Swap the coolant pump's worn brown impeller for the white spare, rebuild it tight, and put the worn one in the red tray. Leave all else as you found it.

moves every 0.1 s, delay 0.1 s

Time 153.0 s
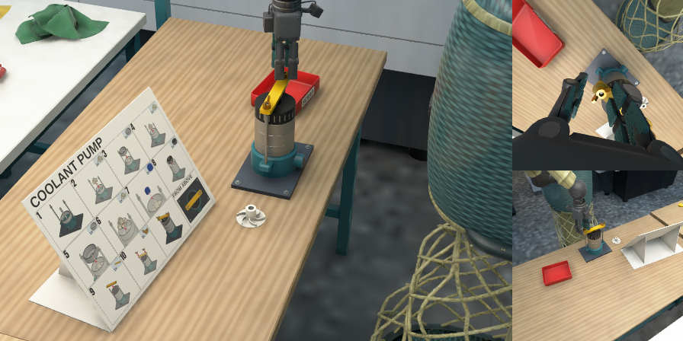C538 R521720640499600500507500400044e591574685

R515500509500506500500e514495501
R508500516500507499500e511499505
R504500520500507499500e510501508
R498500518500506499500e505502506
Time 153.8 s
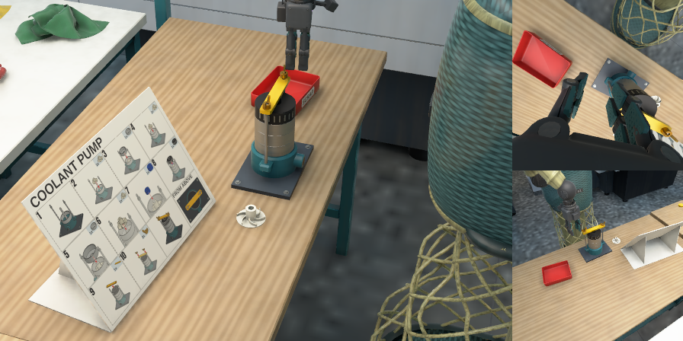C538 R522720650500600500488500401044e593574687

R471501504500507500500e482506495
R478500500500506500500e485503493
R485499493500506501500e487499489
R491499485500507501500e489496485
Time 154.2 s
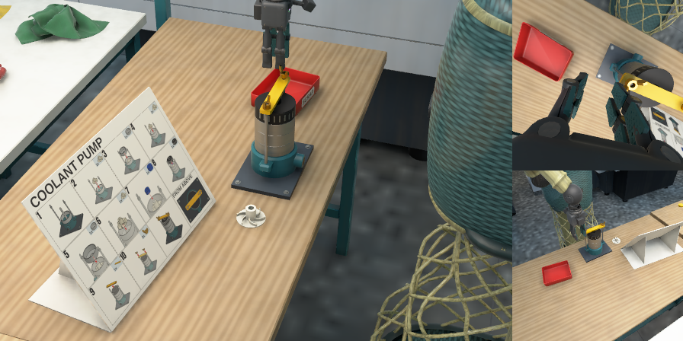C538 R511720651501600500478500402044e586576684

R495499480501507501500e490494481
R501499480500507500500e494494482
R508499483500506500500e499492484
R519499486500506500500
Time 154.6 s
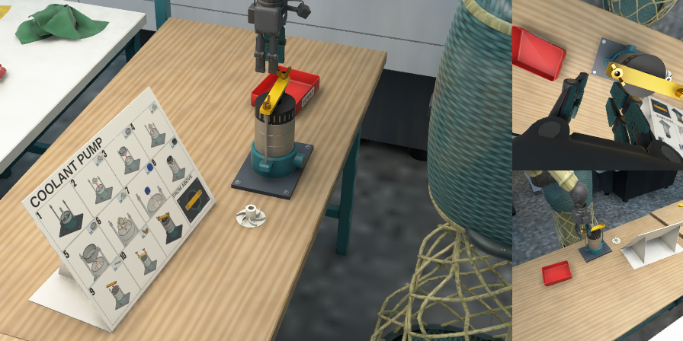C538 R510720643500600500468500405043e584573676

R526500488500506500500
R518502489499504500500
R505503491499501500475
hold
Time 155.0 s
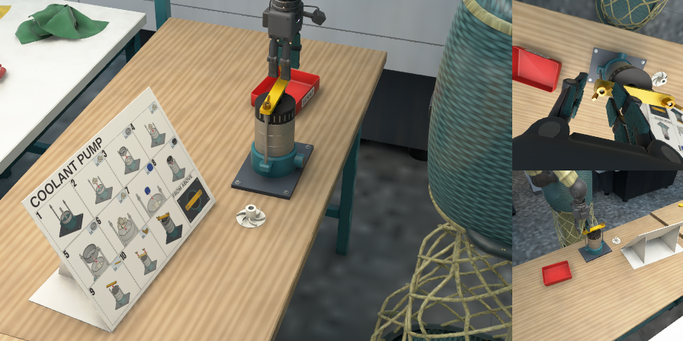C538 R518720638499600500461500408044e585569671

hold
R500500500
R500500500500504500500
R500500500500521500500
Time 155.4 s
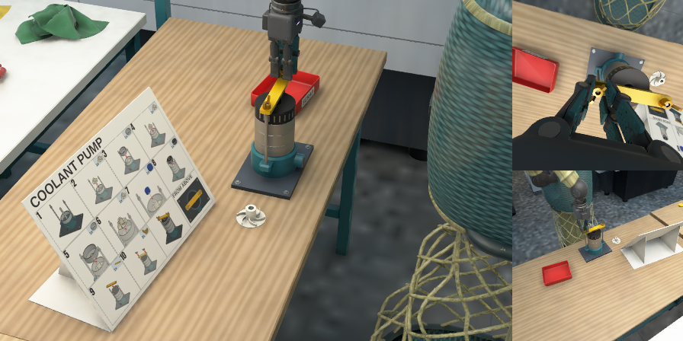C538 R517721638500600500461500408019e585569671

R500499500500536500500e498489468
R500498499500528500500
R500499499
hold
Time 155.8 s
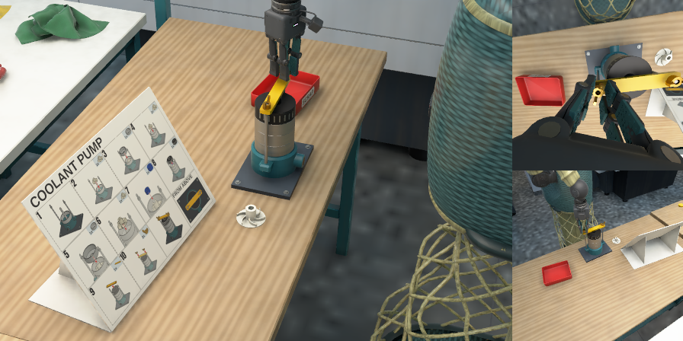C538 R517721637500600500430500429019e584566662

R500501501500500500500
hold
hold
R501500499500500500481
